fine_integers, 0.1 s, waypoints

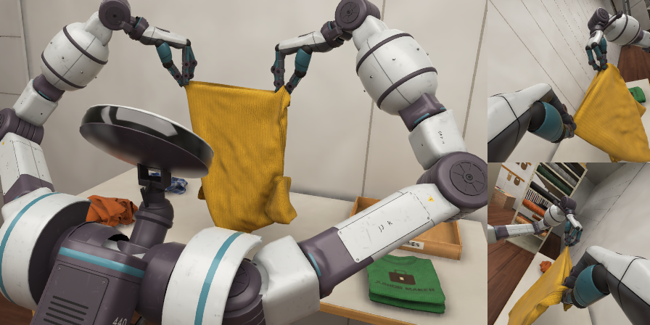R 621 -110 1335, 6 29 -96, 16 94 29, 0, tips 21 44 155, 31 63 155, 6 65 156. L 623 190 1337, 22 -21 -95, -68 67 -30, 0, tips 20 -51 154, 31 -59 154, 6 -65 155. Base. Camera -482 -473 1487, 88 37 -30, 40 -92 3
62054,-11003,133540,2572,30585,4538,0,2116,4395,15515,3104,6297,15492,584,6536,15563,62276,18988,133668,-11486,27545,-4213,0,1955,-5097,15390,3058,-5876,15368,587,-6455,15483,0,0,0

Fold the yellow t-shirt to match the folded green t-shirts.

61380,-11114,133988,2654,30594,4696,0,2349,7078,14611,2930,4972,14911,641,5746,15175,61669,19107,134040,-11343,27586,-4324,69,2374,-7195,14665,2906,-4939,14968,661,-5763,15195,9,-44,0
